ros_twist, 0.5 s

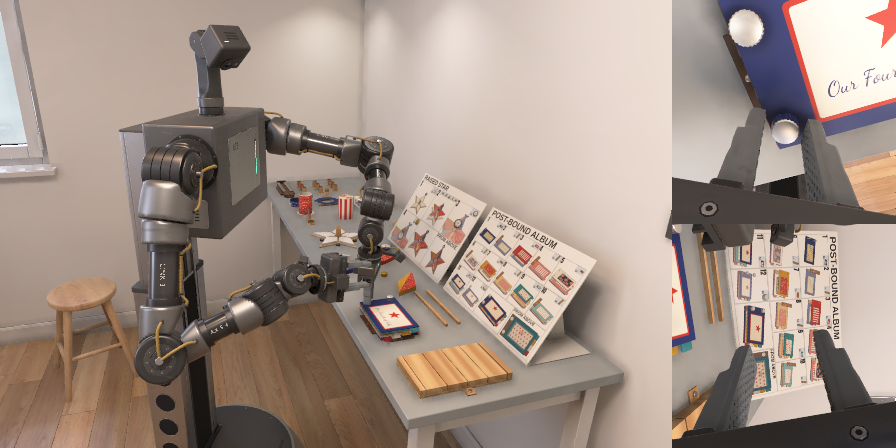R 462 -88 196, 72 68 -16, 5 18 98, 43. L 458 76 44, 0 1 -100, -8 -100 0, 28. Base. Camera 586 -1193 731, -16 93 -34, 98 18 1

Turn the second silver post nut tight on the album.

right_twist: {linear: {x: 0.000, y: 0.000, z: 0.000}, angular: {x: 0.00, y: 0.00, z: 0.00}}
right_gripper: {position: 0.043}
left_twist: {linear: {x: 0.000, y: 0.000, z: 0.000}, angular: {x: 0.00, y: -0.02, z: 1.98}}
left_gripper: {position: 0.028}
cmd_vel: {linear: {x: 0.000, y: 0.000}, angular: {z: 0.000}}
